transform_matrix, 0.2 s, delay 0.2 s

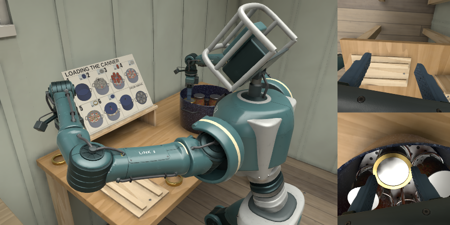R 549 -408 166, 1 1 -100, 49 -87 0, 58. L 440 398 261, 0 0 -100, 99 -17 0, 74. Base. Camera -247 755 765, 56 -69 -45, -77 -64 1
right matrix: 0.870 0.493 0.007 0.549 0.493 -0.870 0.009 -0.408 0.011 -0.005 -1.000 0.166; gripper: 0.058
left matrix: 0.171 0.985 0.002 0.440 0.985 -0.171 0.001 0.398 0.001 0.002 -1.000 0.261; gripper: 0.074
base: 0.000 0.000 0.000

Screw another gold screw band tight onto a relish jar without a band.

right matrix: 0.713 0.701 0.007 0.518 0.701 -0.713 0.010 -0.372 0.012 -0.002 -1.000 0.214; gripper: 0.090
